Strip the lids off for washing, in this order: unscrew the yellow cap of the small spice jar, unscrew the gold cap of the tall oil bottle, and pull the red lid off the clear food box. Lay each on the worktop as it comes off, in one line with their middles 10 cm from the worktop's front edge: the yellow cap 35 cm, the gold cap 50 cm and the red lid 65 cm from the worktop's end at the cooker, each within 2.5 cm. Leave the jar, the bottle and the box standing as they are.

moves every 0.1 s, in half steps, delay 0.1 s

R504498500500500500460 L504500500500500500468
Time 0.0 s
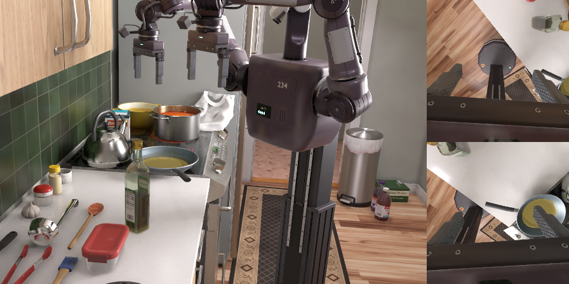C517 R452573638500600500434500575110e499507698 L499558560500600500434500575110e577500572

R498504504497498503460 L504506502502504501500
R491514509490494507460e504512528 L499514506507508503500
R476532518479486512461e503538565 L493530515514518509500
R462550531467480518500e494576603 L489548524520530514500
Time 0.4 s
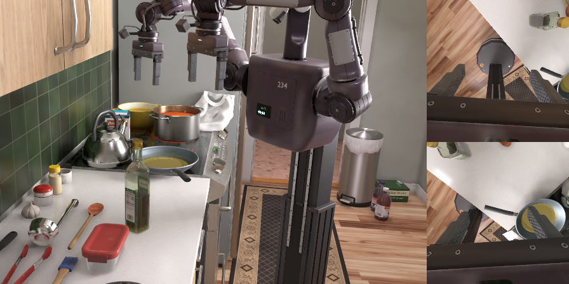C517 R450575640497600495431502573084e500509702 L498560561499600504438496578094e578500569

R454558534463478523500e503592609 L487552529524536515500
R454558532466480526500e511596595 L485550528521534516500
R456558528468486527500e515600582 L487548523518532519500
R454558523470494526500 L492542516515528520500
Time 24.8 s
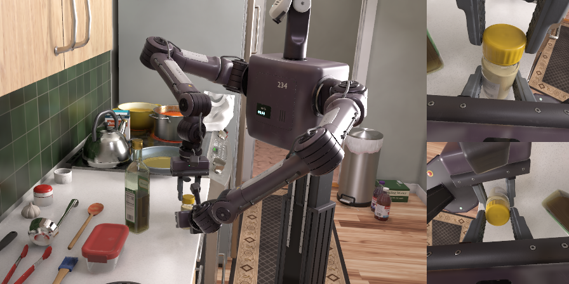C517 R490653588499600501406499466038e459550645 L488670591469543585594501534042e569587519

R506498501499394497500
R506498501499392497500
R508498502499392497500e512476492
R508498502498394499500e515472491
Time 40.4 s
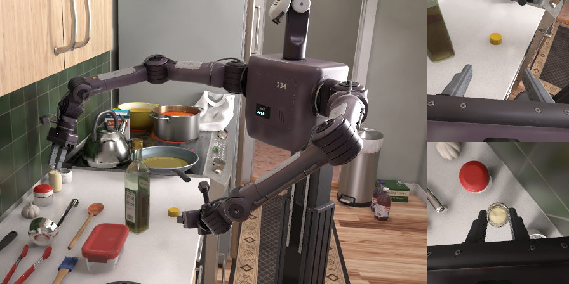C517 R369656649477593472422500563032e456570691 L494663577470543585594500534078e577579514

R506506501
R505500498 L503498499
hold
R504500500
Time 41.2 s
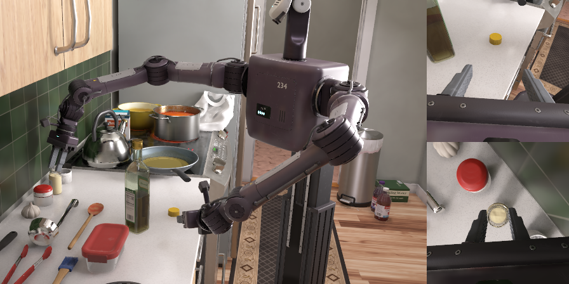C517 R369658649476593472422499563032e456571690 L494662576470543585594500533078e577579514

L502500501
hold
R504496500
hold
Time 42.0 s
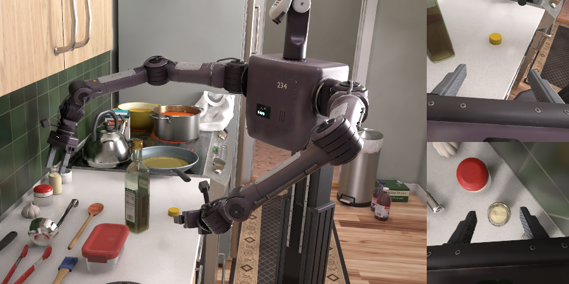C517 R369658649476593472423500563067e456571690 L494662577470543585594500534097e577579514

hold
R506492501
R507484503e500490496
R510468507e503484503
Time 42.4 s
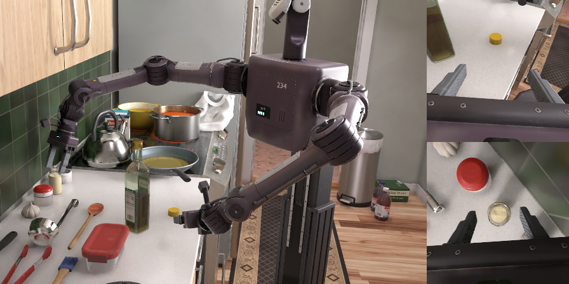C517 R369658649476593472422500563067e456571691 L494662576470543585594500534097e577579514

R516450514e505480518
R520438514e509478524 L503498499500498500500
R522436510500496500500e509476515 L498494499
R531446495504486500500e505484513 L484482492498492499500
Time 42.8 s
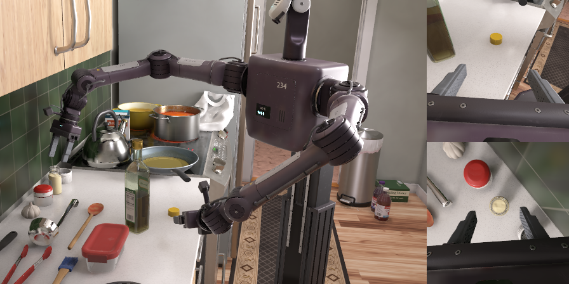C517 R372647652476593471422500563067e458566696 L494662576469543585594500534097e578579514

R548462467506474501500e504486506 L465468486498484499500
R566476451508468502500e505490509 L453460487498478499500
R582478447508470502500e510492520 L450454494500474500500
R593476455506478501500e514496526 L454454503501472503500
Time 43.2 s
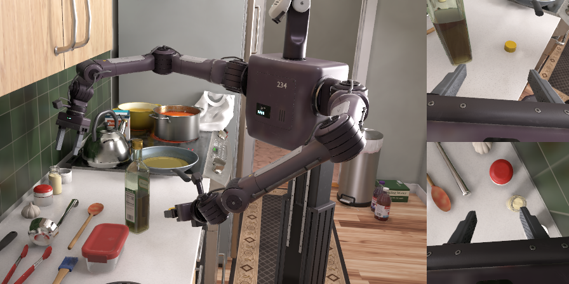C517 R383639644481594472412496547067e460563701 L485655574459544580589500546097e579577513

R602472461504484500500e517500530 L462456511503472503500
R603468464502486501500e518498528 L464456516503472503500
R602468465503488499500e514498522 L465458515504472502500
R601468463503488499500 L464456512505472504500
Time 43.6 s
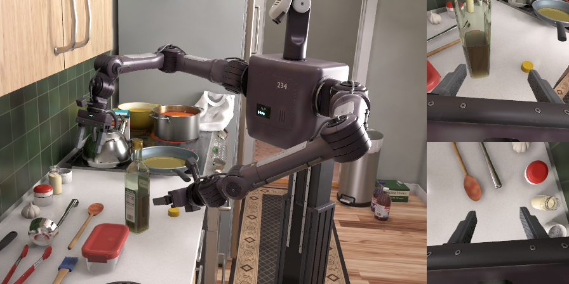C517 R405633636483595473406493535067e465563709 L476646577442542570577500564097e581576512

R602470461504488500500 L464458512505472504500
R601472463504488500500 L466460513503474503500
R597472466503488499500 L466460513503476503500
R581476473502490496500 L473466510503480503500
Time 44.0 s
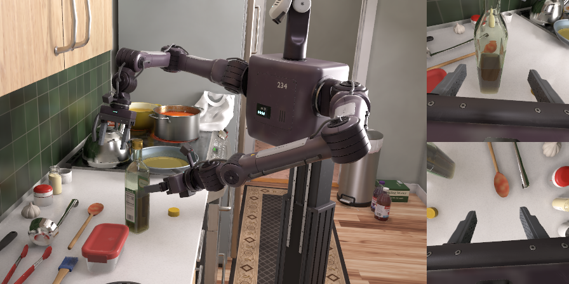C517 R426627628485595474404492526067e467563713 L467637579428539557562500578097e581577512

R555482481501494498500 L483478508501486503500
R530490487 L492488503501492503500
R513496495 L499494502
R505498498501500498500 L503498499500498500500
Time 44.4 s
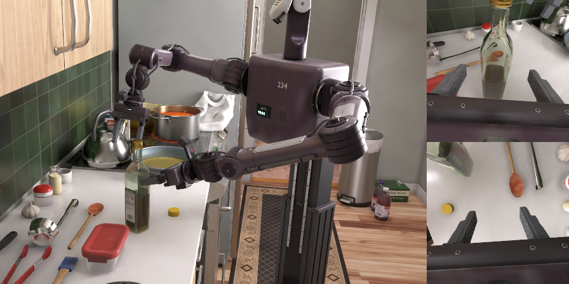C517 R436624624486596474403492522067e467562712 L463633581422537551555500584097e580578513

hold
hold
hold
R504498500
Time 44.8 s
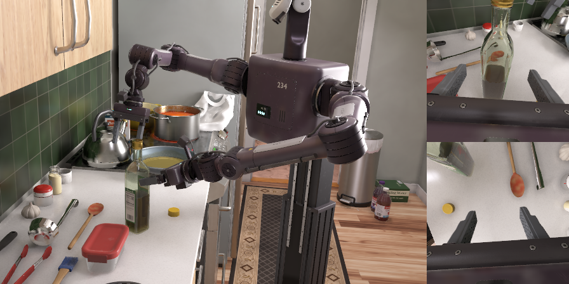C517 R436624624487596474403493522067e467562712 L463633581422537550554500584097e580578513

hold
R504498500
hold
hold
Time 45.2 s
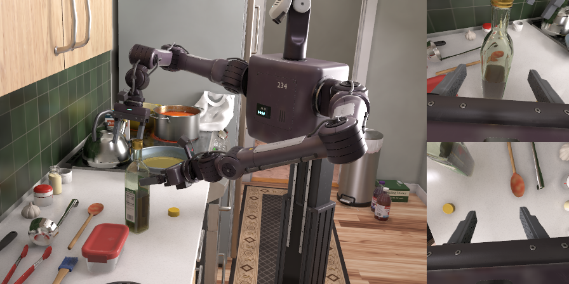C517 R436624624487596474403493522067e467562712 L463633581422537550554500584097e580578513

L498500504
L491504509
L479510517
L468514522e456512519
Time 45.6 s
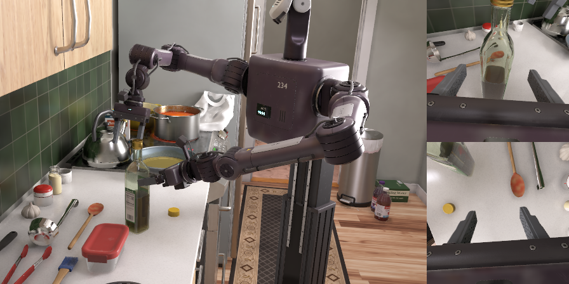C517 R437624624487596474403493522067e467562712 L461634582422537550554500584097e578578513

L461518528e450510523
R504498500 L460520530
L461518528
L465514523
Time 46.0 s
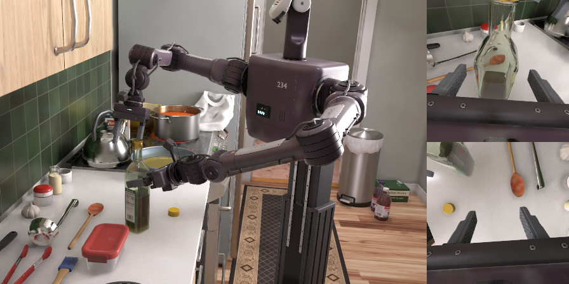C517 R436624624487596474403493522067e467562712 L452638588422537551554500584097e568581518

L479512517
L489506510
hold
hold
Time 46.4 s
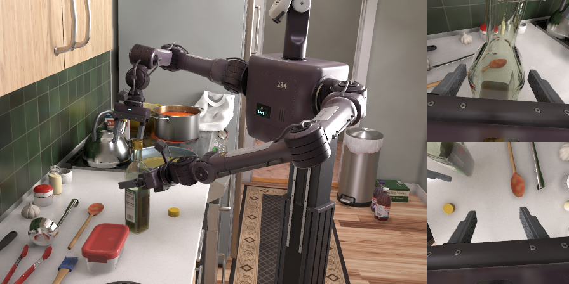C517 R437624624487596474403493522067e467562712 L446641591422537550554500584097e562584522

hold
hold
L502498501500500500460
L502498501500500500460
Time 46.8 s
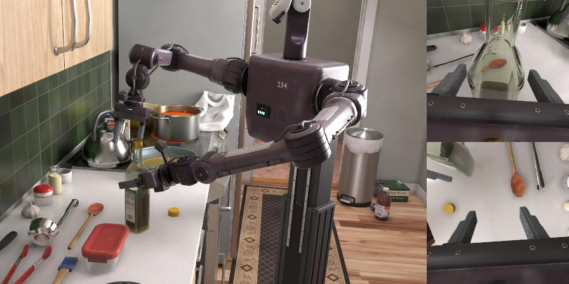C517 R437624624487596474403493522067e467562712 L446641591422537550554500584097e562585522

L504498500500500500460
hold
hold
hold
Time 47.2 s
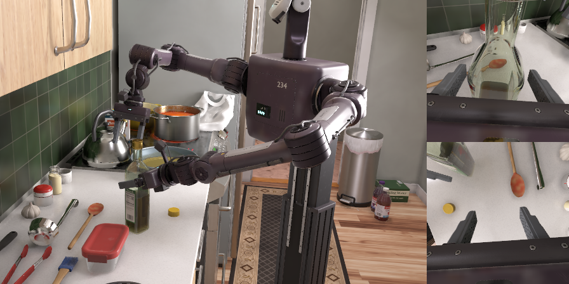C517 R437624624487596474403493522067e467562712 L446641591422537550554500584097e562585522

hold
hold
L502498501499500502460
L502498501499500502460
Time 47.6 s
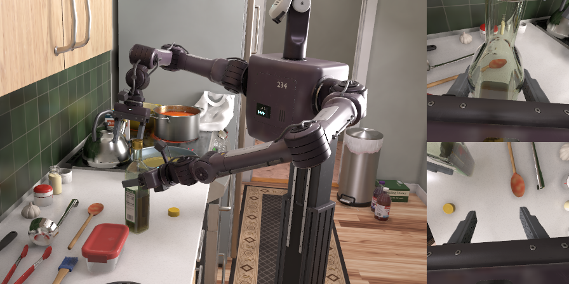C517 R437624624487596474403493522067e467562712 L446641591422537550554500584062e562585522

L504500500500500500490
L504500500500500500490
L504500502500500500490
hold
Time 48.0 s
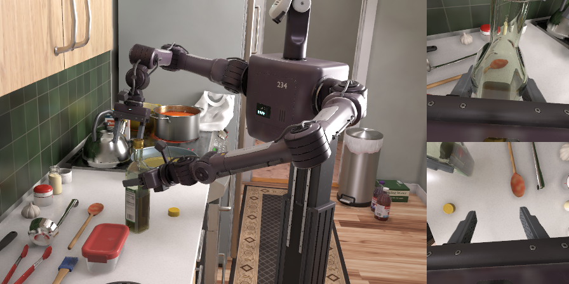C517 R437624624487596474403493522067e467562712 L446641591422537550554501584062e562585522

hold
hold
hold
hold
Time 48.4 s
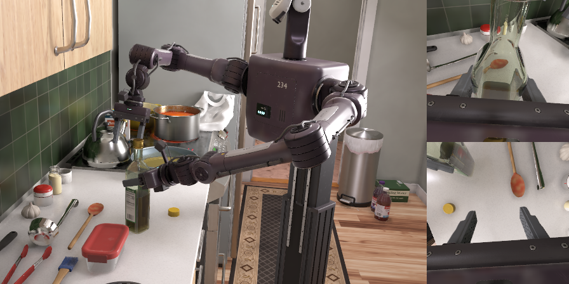C517 R437624624487596474403493522067e467562712 L446641591422537550554501584062e562585522

hold
L504492500
L504482500
R511494501 L508464502e500480496
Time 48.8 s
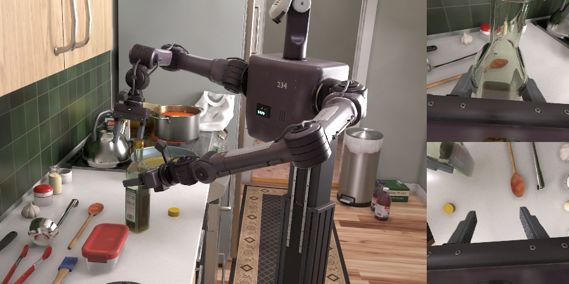C517 R436624624487596474403493522067e467562712 L447641591422537550554500584062e562585522

R522488499502500501500 L515450505e507472490
R545476499503500499500 L534460511e517480486
R564466499503502497500e499472493 L552476515e523492484
R578460498506502496500e502450490 L564490519e530498483
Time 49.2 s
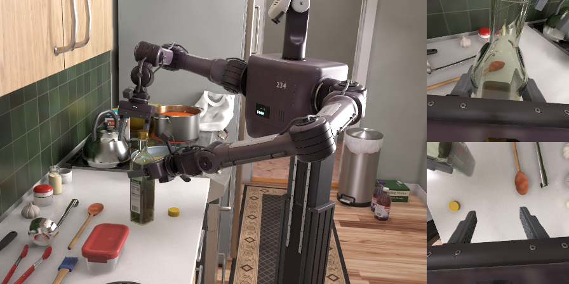C517 R443621624488596476403493522067e467561712 L451633593422537550554500584062e565580520

R584456499509502495500e506438487 L570498519e533504486
R588456501507504494500e509436484 L571502522e532506484
R592454501507504494500e511438485 L573504523e533506486
R594452502509504495500e510438478 L576504526e534508487
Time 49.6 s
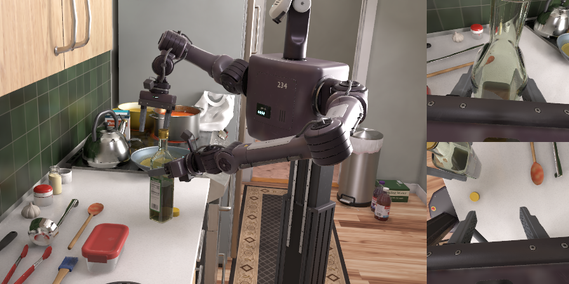C517 R461611624490598481403495524067e469550710 L466634597422537550554501584062e573580516

R596454498510504493500e509438471 L576504526e534510489
R594456486510504493500e509434458 L571504533e525512494
R591460474512504492500e508426440 L567504542e514518498
R587466463514506489500e508424425 L558504551e503522503
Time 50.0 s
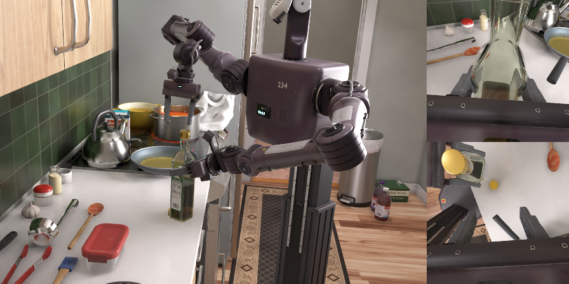C517 R480602623493599488404496528067e471536705 L482635605422537550554501584062e580582513

R581472454514506489500e509430414 L550502554503498499500e491524509
R565478459513504491500e509450423 L540500547
R546486473510502493500e507470446 L527500532
R526492486504502495500 L514498517
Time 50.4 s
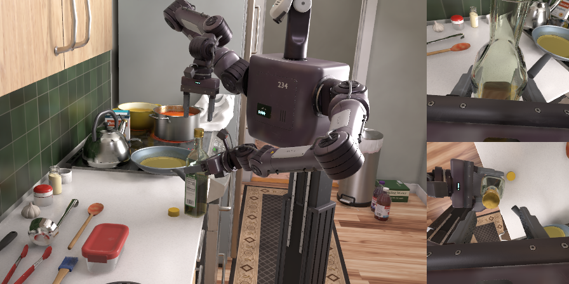C517 R495596615498600499405498531067e474521689 L491637615421537549553500585062e579587515

R511496494
hold
hold
R504500502498500499494
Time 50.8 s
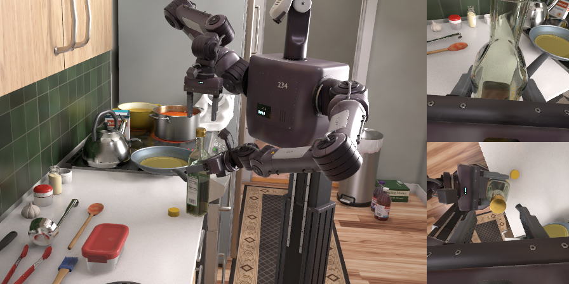C517 R497596613499600501405499532067e475519685 L492637616421537550553499585062e578589515

R504504500498502499500
R504510500500506500500 L504496502499500502500
R504522502500514500500
R505534503500522500500
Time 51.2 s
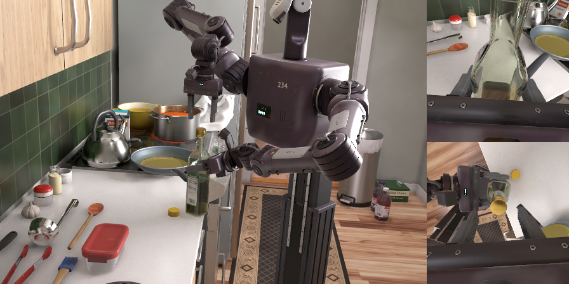C517 R497597613500600500407500536061e474520685 L492637616421537549553500585062e578589515

R506540501500524500500
R506538501500522500500
R504526500500516500500
R504514500499510502500
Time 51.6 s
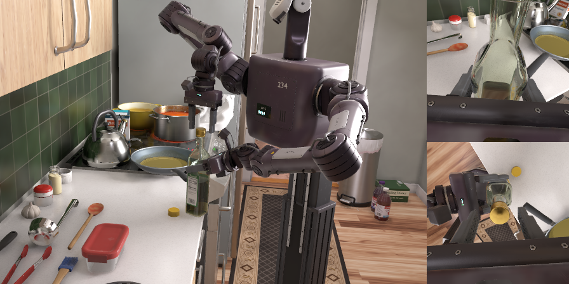C517 R498606613500600500414500551061e471523682 L492637616421537549553500585062e578589515

R504506502499506502500 L504496500
hold
R504498502
hold
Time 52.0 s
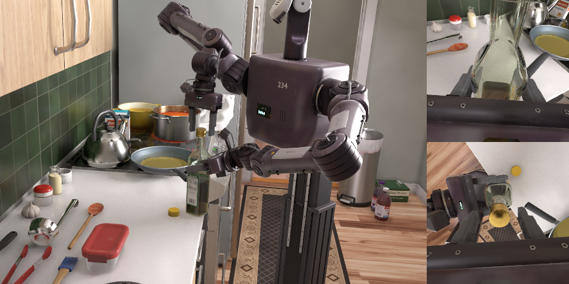C517 R498607613500600500416500554061e470524682 L492637616421537549553500585062e578589515

R504498500500500500460
R504498500500500500460
R504498502500500500460
hold
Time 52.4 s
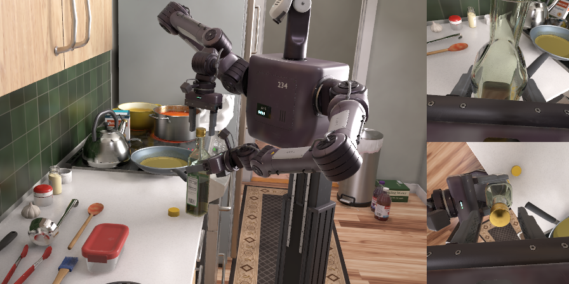C517 R498607613500600500416500554061e470524682 L492637616421537549553500585062e578589515

R504500502500498500460
R502500501500498500460
R504500500500500500500
hold
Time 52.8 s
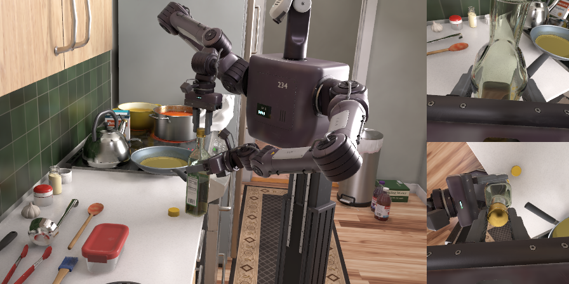C517 R498607613500600500416500554032e470524682 L492637616421537549553500585062e578589515

hold
hold
R504498502500490500500
R502498501500480500500e504494500
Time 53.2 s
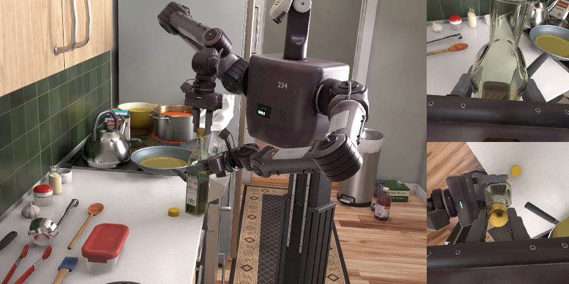C517 R498607613500600500415500553032e470524682 L492637616421536549553500585062e579589515

R504500502500476500500
R504500500500474500500
R504500500500474500500
R504500500500474500500
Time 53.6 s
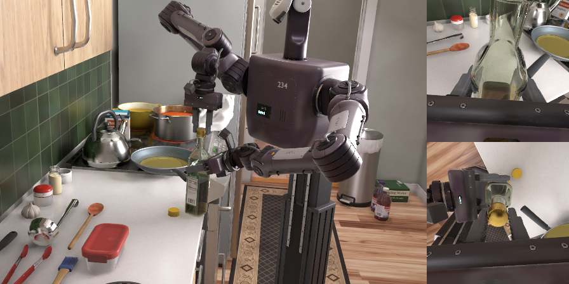C517 R498607614500600501408500539032e471523682 L492637616420537548552500585062e578589516

R504498500498474499500 L504496502500504500500
R504498500498474499500
R504500500498468499500
R504500500498458499500e504496502
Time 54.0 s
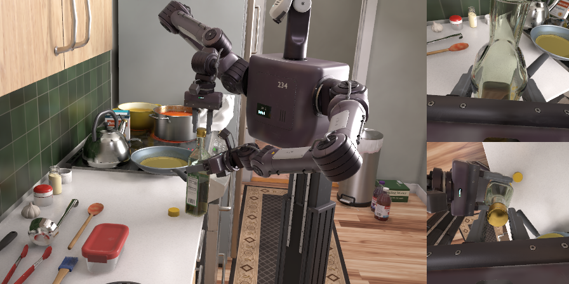C517 R498607614500600501402500521032e471523682 L492637616421537549553500585062e578589515

R504498500498444499500
R504498500498430499500
R504500500500414500500e505494503
R503498499500402500500
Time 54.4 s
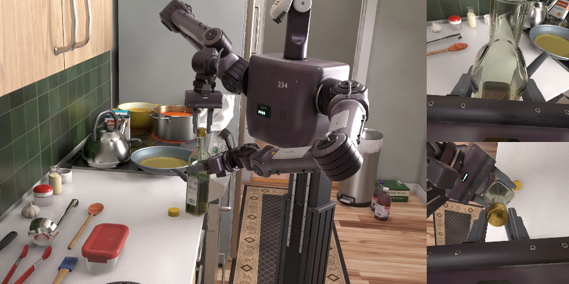C517 R498607614500600501403500474032e471522682 L492637616421537550554500584062e579589515

R504498500498396499500
R504498500498394499500e505494503
R504500500500392500500
R504500500500394500500e508494502
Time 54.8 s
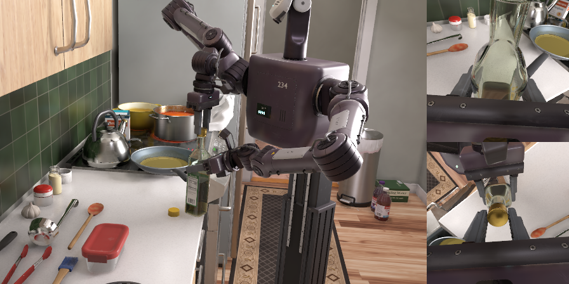C517 R498607613499600500451500413032e473520683 L492637616421536550554501584062e579589515

R504500500501394498500
R504498500501394498500
R504498500498394499500e491508500
R504498500498394499500
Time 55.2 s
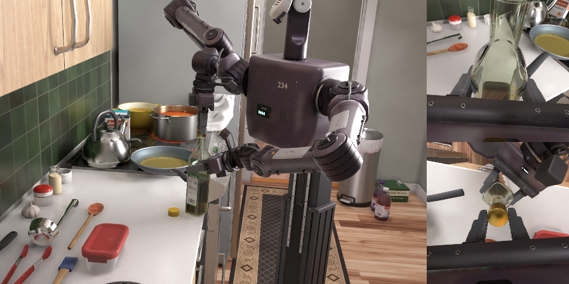C517 R498607613499600501529501404032e475519683 L492637616421537550554501584062e578589515

R504500502499392497500
R504500502499392497500
R506498501499394497500e506496507
R506498501499394497500e495506502
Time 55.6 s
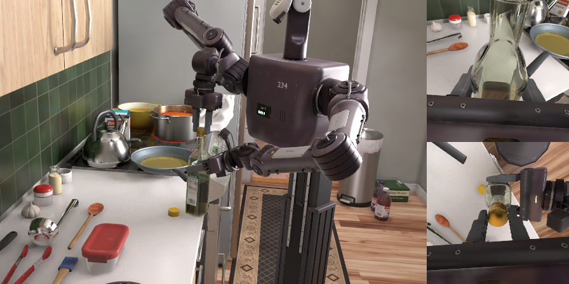C517 R497607613499600501590501456032e474519683 L492637616422538549554501584062e578588515

R506498501499394497500
R504500500502394496500
R504500502501394498500
R504498502501394498500e505498504
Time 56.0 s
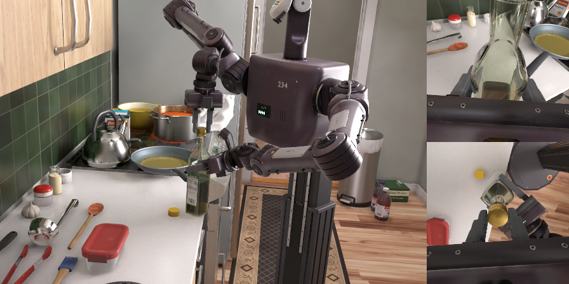C517 R497607613499600500594501535032e474519683 L492637616422537550554500584062e578588515

R505498503502394496500e497504501
R505498503502394496500
R504500502501392498500
R504500502503394499500
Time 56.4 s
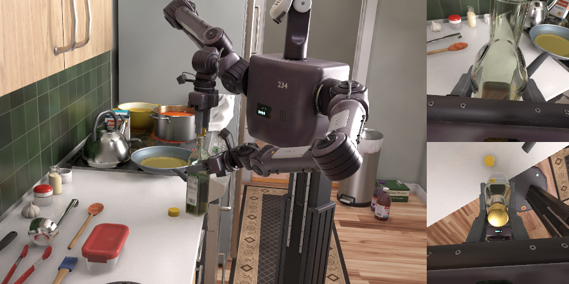C517 R498606613500600500539500592032e474519684 L492637616421537550553500585062e578589515

R504498502502394501500
R504498500500396500500
R504498500500412500500
R504498502502432501500e508492497
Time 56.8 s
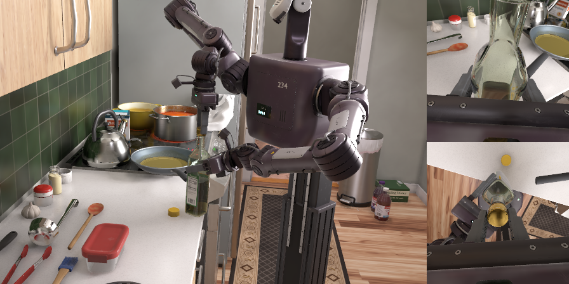C517 R498606613500600500462500593032e475519684 L492637616421537550553500585062e578589515

R502494501502462501500
R503488499500488500500
R504488500
R504490502
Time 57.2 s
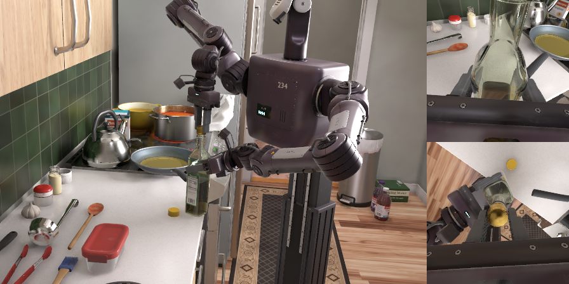C517 R498605613500600500441500581032e476518684 L492637616421537550553500585062e578589515

hold
hold
hold
R504490502500504500500
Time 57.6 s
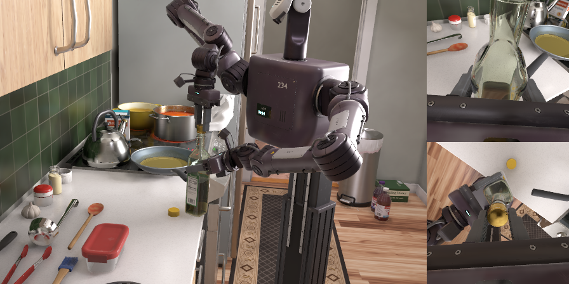C517 R498604613500600500441500581032e477518685 L492637616421537550553500585062e578589515

R504478502500508500500
R503460499499516502500
R497448497499526502500
R479458484500534500500
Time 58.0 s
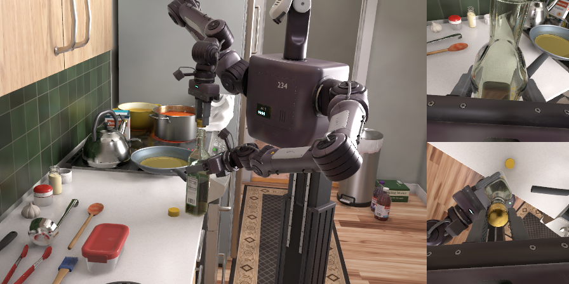C517 R497598613500600500449500586032e478517686 L492637616421537550553500584062e578589515

R460476468500542500500
R439496452500550500500e495490454
R423510442500556500500e491494443
R418518440499558502500
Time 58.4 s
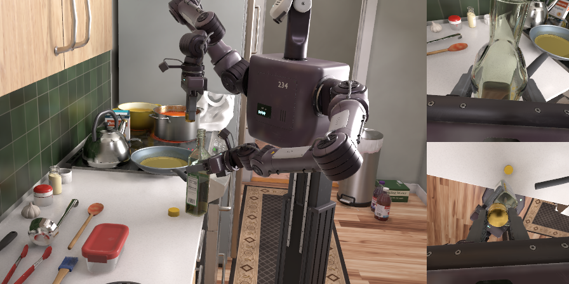C517 R486594605500600500481500598032e478515682 L492637616421537550553500585062e578589515

R418518440499558502500
R423522442499558502500
R434530447499558502500
R459552459499558502500
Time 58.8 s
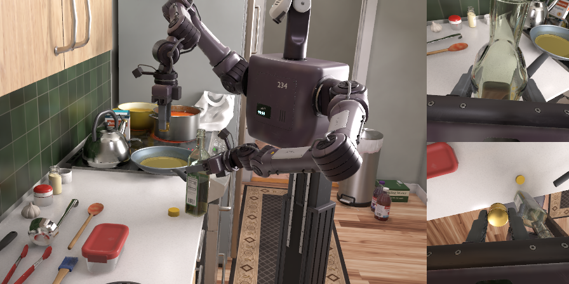C517 R468599592501600501526499597032e475516668 L492637616421537550553500585062e578589515

R485574471497556503500
R506590483497554503500
R518598489497554501500e468548470
R522604490498554499500e472552465
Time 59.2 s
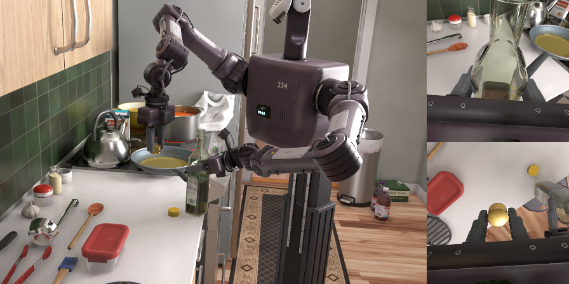C517 R465616586500600500564500577032e469525659 L492637616421537550553500584062e578589515

R523604489498554499500
R523604489500554500500
R523602489499554502500
R520602490497554501500
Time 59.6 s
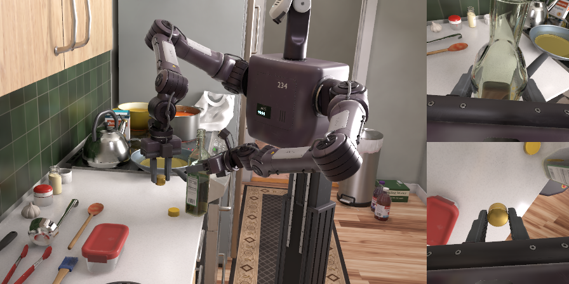C517 R469640583500600501590499544032e463537651 L492637616421537550553500585062e578589515

R520602490497554501500
R520600490499552502500
R519594491499548502500
R516578494498534499500e500552471
